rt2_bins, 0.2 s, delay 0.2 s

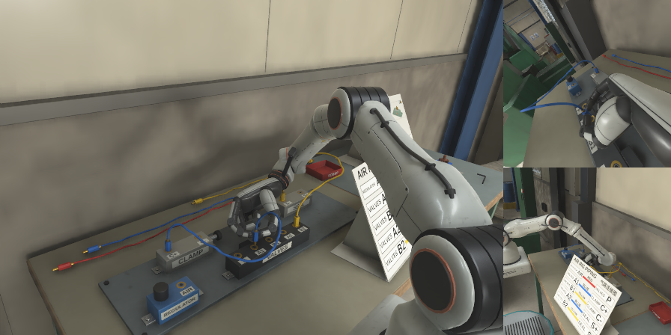R 537 -100 79, -70 51 -49, 63 77 -10, 0, tips 22 51 154, 27 81 156, 8 57 91, -15 61 79, -31 60 72. Base. Camera 3 441 627, 66 -63 -42, -67 -74 5

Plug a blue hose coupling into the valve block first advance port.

0 128 128 124 128 128 128 255 128 128 128 128 128 128 128 128 128 128 128 128 128 128 128 128 128 128
